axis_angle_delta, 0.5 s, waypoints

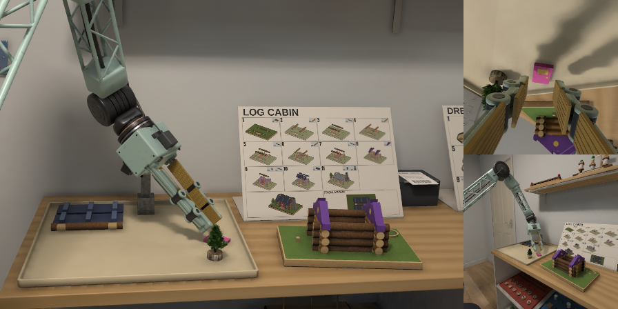R 587 -451 879, -37 -61 -71, 86 -51 0, 41. Base. Camera -664 -278 1355, 95 -17 -25, -17 -98 3

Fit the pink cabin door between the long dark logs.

position: 0.0 -0.3 0.5; rotation: -0.86 0.51 0.00 14.1
base: 0.0 0.0 0.0
